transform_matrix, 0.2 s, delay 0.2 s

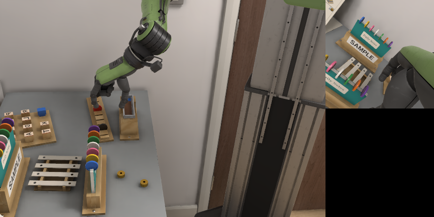R 321 -434 221, 0 -10 -100, 54 -84 8, 35, tips 15 12 124, 15 81 125, 6 44 74, -10 40 66. Base. Camera 1094 18 787, -78 -30 -54, -38 92 5
matrix: 0.844 0.537 -0.004 0.321 0.534 -0.840 -0.096 -0.434 -0.055 0.078 -0.995 0.221; gripper: 0.035; thumb: 0.015 0.012 0.124; index: 0.015 0.081 0.125; middle: 0.006 0.044 0.074; ring: -0.010 0.040 0.066
base: 0.000 0.000 0.000

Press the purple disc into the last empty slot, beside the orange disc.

done
